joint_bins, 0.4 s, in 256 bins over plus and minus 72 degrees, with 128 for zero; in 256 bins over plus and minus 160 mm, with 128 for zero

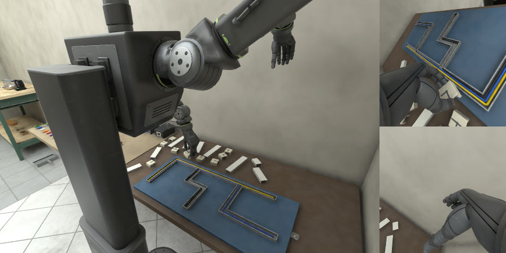R joints -18 127 26 117 95 -51 51, 497 -278 477, 0 0 -100, 100 0 0, 81, tips 13 -10 103, 18 89 104, 3 90 105, -11 90 102, -24 88 86. L joints 76 27 -125 101 79 -32 -32, 365 54 61, 10 22 -97, 30 92 24, 31, tips 14 -17 104, 20 -61 105, 6 -60 105, -9 -36 47, -19 -36 43. Torso joints 876. Base. Camera -282 -465 580, 72 56 -42, 60 -80 -5

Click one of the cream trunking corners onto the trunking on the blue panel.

128 128 128 128 128 128 128 255 128 128 128 128 128 128 128 128 128 128 128 128 128 128 128 121 121 132 126 153 118 67 51 128 128 128 128 128 128 128 128 128 128 128 128 128 128 128 128 128 128 128
